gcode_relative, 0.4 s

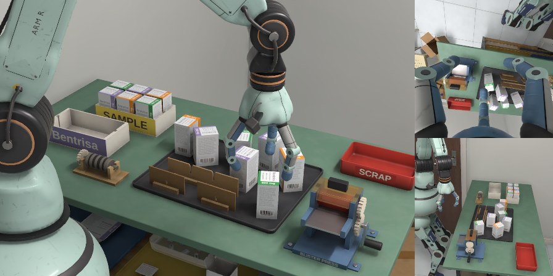R 238 -340 253, -1 0 -100, 34 94 0, 86, tips 0 -56 147, 42 24 147, -42 24 147. Base. Camera -675 -732 843, 77 43 -48, 49 -87 0

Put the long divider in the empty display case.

G91 G1 X34.0 Y41.1 Z-21.3 A-0.2 B0.2 C-11.8 S52.8
M100 (thumb) 0.0 12.8 0.0
M100 (index) -12.3 -6.5 0.1
M100 (middle) 12.5 -6.7 0.1
